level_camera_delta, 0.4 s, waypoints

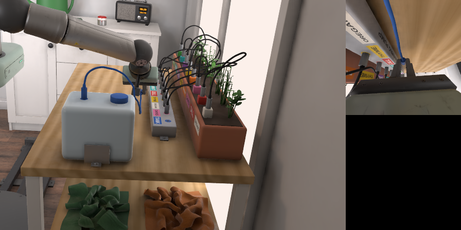R -69 420 1242, 1 74 67, -100 4 -3, 13. Base. Camera 470, 4 37 93, 100 -10 0

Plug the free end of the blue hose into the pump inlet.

R505462445470477478488 B500500500
